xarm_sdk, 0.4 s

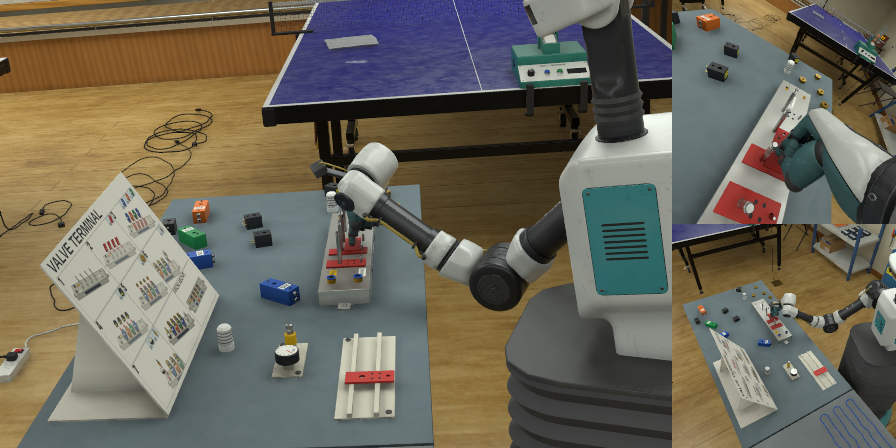R 606 -356 50, 21 7 -98, 33 -94 0, 0, tips 21 44 80, 18 45 124, 6 44 75, -10 40 66, -22 39 60. Base. Camera -134 1302 795, 39 -84 -36, -92 -39 -9
arm.set_servo_cartesian([605.5, -355.5, 50.5, 179.7, -12.6, 19.6])
arm.set_gripper_position(0)
arm.move_thumb(21.1, 43.6, 80.4)
arm.move_index(17.6, 45.2, 123.6)
arm.move_middle(5.8, 43.7, 74.6)
arm.move_ring(-10.2, 39.8, 66.4)
arm.move_little(-22.4, 39.0, 59.8)
base.move(0.0, 0.0, 0.0)

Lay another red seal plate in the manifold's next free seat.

arm.set_servo_cartesian([612.4, -375.1, 47.3, 179.8, -12.5, 19.6])
arm.move_thumb(21.1, 44.0, 80.3)
arm.move_index(16.6, 52.2, 125.6)
arm.move_middle(5.8, 43.7, 74.5)
arm.move_ring(-10.2, 39.8, 66.2)
arm.move_little(-22.4, 39.1, 59.8)
